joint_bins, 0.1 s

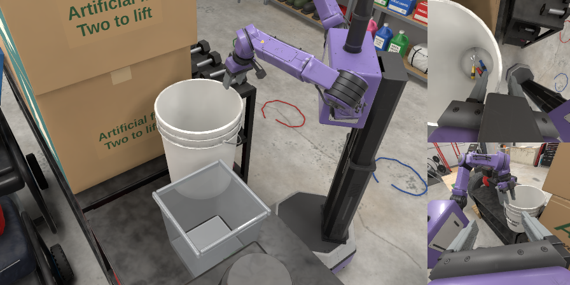R joints 146 47 62 88 28 -86 139, 440 -80 1459, -14 90 -41, 98 19 8, 94. L joints 170 48 33 109 -18 -84 15, 466 223 1283, 24 -23 -94, -71 -71 -1, 46. Torso joints 841. Camera 331 1334 2045, 13 -71 -69, -98 -18 0

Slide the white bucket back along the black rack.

128 128 128 128 128 128 128 255 122 132 132 131 120 130 131 124 128
